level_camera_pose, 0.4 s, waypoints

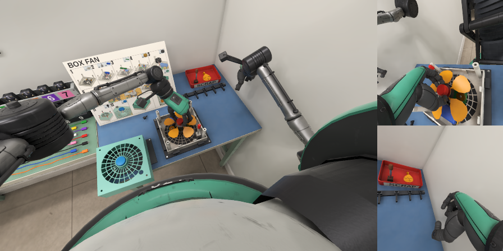R 226 469 494, -1 100 1, 36 0 93, 20, tips 17 22 106, 17 72 108, 6 43 75, -10 40 66, -21 39 60. L -38 538 343, -1 100 0, -90 -1 43, 29, tips 15 -26 124, 25 -70 126, 6 -70 126, -10 -43 56, -22 -42 51. Base. Head -15 59. Camera 1435, 0 86 51, 100 0 0
R556617373499600501536500593020t500500500i500500500m500500500r500500500l500500500 L490634336499600500410499543029t500500500i500500500m500500500r500500500l500500500 B500500500 E500500

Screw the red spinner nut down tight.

Rm500500499r500500499l499500499 L490634335500600500406500467038t500505500i499496499m501496500r500502504l500501504
